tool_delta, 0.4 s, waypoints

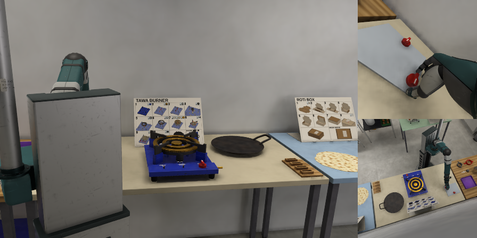R -489 617 1622, 0 100 0, -16 0 99, 34, tips 15 13 124, 15 80 125, 6 44 74. Base. Camera 1464, 1 26 97, 100 -3 0

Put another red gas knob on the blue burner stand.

R500500500500500500493t501505500i500495500m500500500
